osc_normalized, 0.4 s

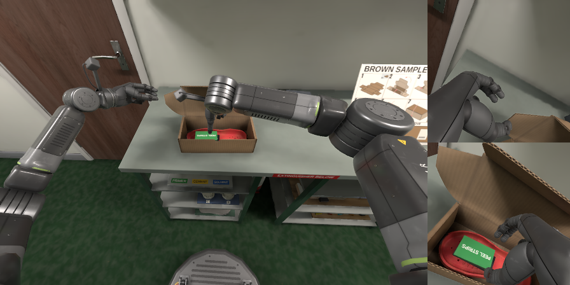R 548 44 955, 2 10 -99, 100 0 2, 55, tips 15 11 124, 24 81 125, 7 82 125, -10 41 62, -21 39 57. L 629 265 1016, 28 -88 -38, -92 -36 16, 40, tips 15 -19 125, 24 -74 125, 6 -75 125, -10 -40 66, -22 -39 59. Base. Head 3 45. Camera 103 8 1357, 66 4 -75, 6 -100 0

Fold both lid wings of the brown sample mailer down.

[-0.103, -0.525, 0.102, 0.402, 0.009, -0.110, -0.15, 0.000, 0.000, 0.000, 0.000, 0.000, 0.000, 0.000, 0.000, 0.000, 0.001, -0.001, 0.018, -0.002, -0.001, 0.006, 0.000, -0.005, 0.001, 0.000, 0.000, 0.000, 0.15, 0.000, 0.000, 0.000, 0.000, 0.000, 0.000, 0.000, 0.000, 0.000, 0.000, 0.000, 0.000, 0.000, 0.000, 0.000, 0.000, 0.000, 0.000, 0.000, 0.000]
